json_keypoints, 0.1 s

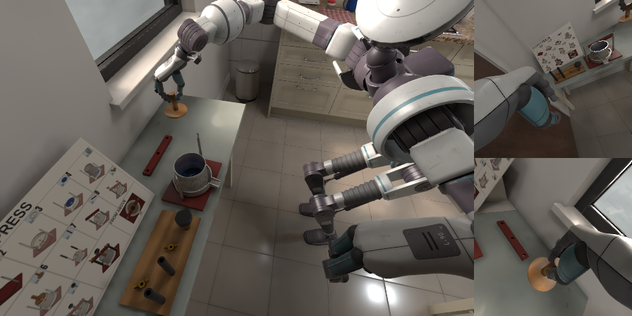R 857 -134 166, 0 0 -100, 96 26 0, 16, tips 21 39 153, 30 74 154, 6 77 154. L 386 542 332, 0 0 -100, -100 0 0, 28, tips 21 -34 153, 30 -82 155, 6 -82 154. Base. Camera 587 640 715, -1 -64 -77, -100 -2 2
{"right": {"points": [856.6, -134.7, 285.5, 839.5, -139.0, 165.5, 874.1, -129.6, 165.6], "thumb": [21.5, 39.0, 152.7], "index": [30.2, 74.0, 153.8], "middle": [5.6, 76.5, 154.2]}, "left": {"points": [385.6, 541.8, 451.5, 361.4, 542.0, 331.5, 409.6, 542.0, 331.5], "thumb": [21.5, -33.5, 152.9], "index": [29.6, -81.9, 154.6], "middle": [5.8, -82.4, 154.3]}, "base": [0.0, 0.0, 0.000]}

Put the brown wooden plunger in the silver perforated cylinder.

{"right": {"points": [841.7, -90.7, 315.5, 831.6, -93.6, 195.5, 852.1, -88.0, 195.6], "thumb": [22.6, 53.0, 148.6], "index": [29.7, 66.0, 151.0], "middle": [6.2, 71.3, 152.3]}, "left": {"points": [385.5, 542.9, 451.3, 361.4, 542.9, 331.3, 409.6, 542.9, 331.3], "thumb": [21.7, -34.2, 153.1], "index": [29.6, -82.1, 154.6], "middle": [6.0, -81.9, 154.1]}, "base": [0.0, -0.1, 0.000]}
